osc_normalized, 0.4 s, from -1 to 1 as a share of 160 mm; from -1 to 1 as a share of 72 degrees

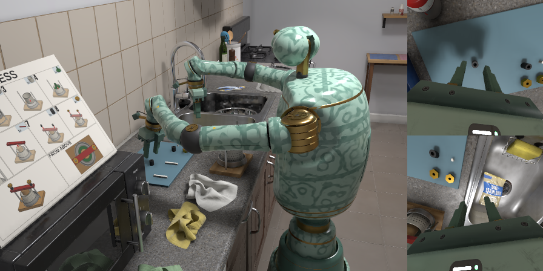R 518 -261 137, -1 0 -100, 44 -90 0, 41. L 633 17 66, 23 -12 -97, -47 -88 -1, 39. Base. Camera 59 1314 726, 24 -89 -39, -97 -25 -4

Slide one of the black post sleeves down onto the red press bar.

[0.000, 0.000, 0.000, 0.000, 0.000, 0.000, 0.26, 0.000, -0.001, -0.021, 0.000, 0.000, 0.000, 0.29, 0.000, 0.000, 0.000]
